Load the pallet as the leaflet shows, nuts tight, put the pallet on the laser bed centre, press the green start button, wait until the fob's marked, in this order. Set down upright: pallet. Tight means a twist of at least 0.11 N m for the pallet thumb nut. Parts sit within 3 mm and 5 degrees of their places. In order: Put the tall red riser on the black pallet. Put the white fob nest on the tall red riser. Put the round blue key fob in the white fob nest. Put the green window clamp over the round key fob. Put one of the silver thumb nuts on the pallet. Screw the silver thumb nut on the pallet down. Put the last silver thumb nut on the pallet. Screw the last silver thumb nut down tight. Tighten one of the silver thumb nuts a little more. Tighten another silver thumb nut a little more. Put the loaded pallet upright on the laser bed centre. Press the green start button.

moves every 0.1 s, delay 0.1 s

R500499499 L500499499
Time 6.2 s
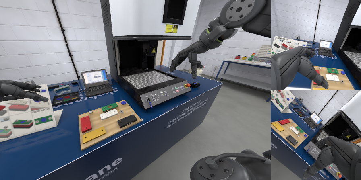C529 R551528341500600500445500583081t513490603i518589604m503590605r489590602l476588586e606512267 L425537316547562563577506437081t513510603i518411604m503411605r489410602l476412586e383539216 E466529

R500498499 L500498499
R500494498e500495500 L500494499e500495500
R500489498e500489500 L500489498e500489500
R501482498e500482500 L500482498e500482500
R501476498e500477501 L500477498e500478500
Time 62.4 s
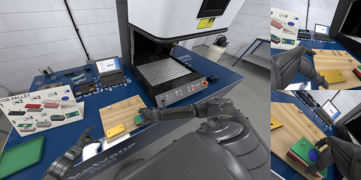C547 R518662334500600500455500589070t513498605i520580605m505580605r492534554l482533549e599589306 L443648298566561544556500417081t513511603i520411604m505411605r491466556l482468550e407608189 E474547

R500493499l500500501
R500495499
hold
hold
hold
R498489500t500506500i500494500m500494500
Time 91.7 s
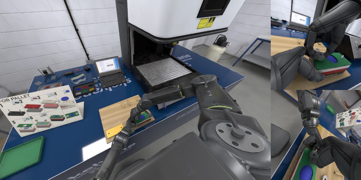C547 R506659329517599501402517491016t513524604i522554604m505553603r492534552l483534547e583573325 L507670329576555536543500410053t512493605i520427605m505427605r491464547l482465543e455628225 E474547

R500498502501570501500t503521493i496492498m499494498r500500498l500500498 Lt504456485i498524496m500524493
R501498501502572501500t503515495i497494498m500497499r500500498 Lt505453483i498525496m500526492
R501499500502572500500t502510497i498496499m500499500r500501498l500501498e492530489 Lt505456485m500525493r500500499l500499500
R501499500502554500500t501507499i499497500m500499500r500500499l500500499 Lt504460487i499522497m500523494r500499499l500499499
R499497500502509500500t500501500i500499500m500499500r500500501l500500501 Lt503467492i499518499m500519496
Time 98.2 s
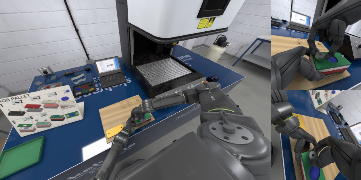C547 R506658330516599494408517536025t514520604i520558605m505557605r492534550l482534545e588579320 L507670329576555536543500410051t513491605i520427605m505427605r492464548l482465543e455628225 E474547

R498498495500432500500 Lt502476495i498514499m500515497
R500498494500432500500t500498500r500500502l500500501 Lt501485499i499509500m501510499
R501499494499430500500m500501501 Lt501490499i499507500m500508499
R502500495498428500500t500503501i500498500m500499501r500500506l500499505 Lt501492500i500505500m500507499
R502501496498427500500t500506500i500497500m500498500r500500504 Lt501489499i500506500m500508499r500501501l500501501
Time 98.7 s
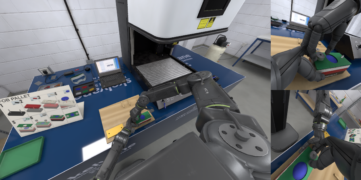C547 R506658329513598512424517438030t513517604i520560605m505559605r492534551l482533546e578570328 L507670329576555536543500410053t513493604i519427605m505427605r492463546l482465542e456628225 E474547

R502501497498438500500t501518496i499491498m500492497r499501501l500500501e467505509 Lt502480498i500511500m500512498r500501502
R500500497499481500500t499503500i500497500m500497500r500500501l500500501 Lt503465492i499519498m500519496l501501502
R498499498500528500500t500509498i499495499m500495499 Lt505454484i498525496m500525493l501500501
R497498497500559500500t502525490i498488496m499488495r500500499l501500499e528495492 Lt505454483i498525495m500526492
R496497499500569501500t505539479i497481492m499482491r500500497 Lt505454483r500500499l500499499
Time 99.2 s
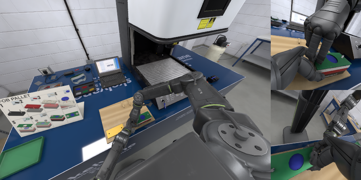C547 R507659328509599515450517415020t513523604i520555605m505556605r492533555l482533550e572572330 L507670328576555536543500410051t513492604i520428605m505428605r492464548l482466544e456628224 E474547

R496497501500569501500t505535483i498483494m499484493 Lt504458486i498523496m499523493
R496496503500567501500t504531485i499484494m500486494r500500498l501500498 Lt503466491i499519498m499519495r500499498
R497496504500565501500t502527488i499486496m500489496r500500498 Lt502475495i499514499m500515497l500500499
R499497505500565502500t500522492i498489497m501493498r500500498l500500498 Lt502484498i500509500m501511498
R500498503501567501500t498514495i498493498m500497499r500500498l500500498 Lt501490499i499507500m501508499
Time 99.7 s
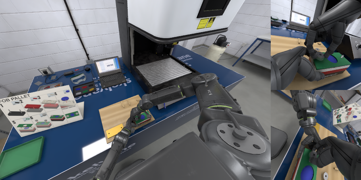C547 R506659329517598500402517500017t515524604i521555605m505553604r492534551l483533547e583571326 L507670329576555536543500410052t512491604i520427605m505427605r492463547l482465543e455628225 E474547

R501499501501570501500t497510498i499495499m500499500r500500498 Lt501493500i500506500m500507499
R502500500502572501500t497506498i499497499m500499500r500500498l500500498 Lt501492500m500508499r500501501l500500501
R502501499502572501500t498505499i499498499m501500500r500501498l500501499 Lt502484499i500511500m500512498r500501502
R502501499502555500500t500504499i499499500r499501499 Lt503470494i499517499m500518496l501501502
R501501499501531500500r499502501l500501501 Lt504456485i498525496m500525493
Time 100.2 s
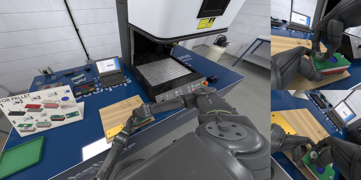C547 R506659329507599486453516587020t512522604i520555605m505555605r492534548l482533544e587585318 L507670329576555536543500410053t513492605i520427605m505427605r492464548l481465543e456628225 E474547

Rt501509498i499497499m500498499 Lt505454483i498526495m499526492r499500500l501500500
Ri499496499r500501500l500501500 Lt505455484i498526496r499500499l500499499
Rt502511498i499495499m499497500r500501498l500501499 Lt504458486i498524497m500524494
R500500498t502510498m499497500l500500499 Lt503465490i499520498m501521495r500499499
R499499499500482500500t501504499i500498499m500499499r499500500e504489504 Lt502474495i499515499m501516497r500499498l500500499
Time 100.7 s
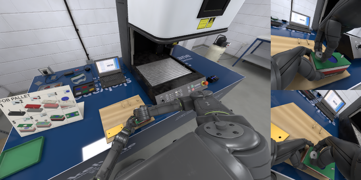C547 R507659329505599485468516593020t512523604i520555605m505555605r491536548l482535544e585589317 L507670329576555536543500410051t513491605i520427605m505427605r491464548l482465543e456628225 E474547

R498497500500458499500t500499500i500500499m501500500r500500501l500499501 Lt501483497i499511499m500512498
R497496500500439500500t500498500i500501500m501502500 Lt501489499i499508500m500509499
R497495500500431500500t499498500i500502500m500503500r500500501 Lt501492499i499506500m500507499
R497496499500429501500t499498500i500503501m500503500e497466517 Lm500508499r500500501l500500501
R497497498500430501500t499498500i500503500m500503500 Lt502484499i500510500m500511499r500501502
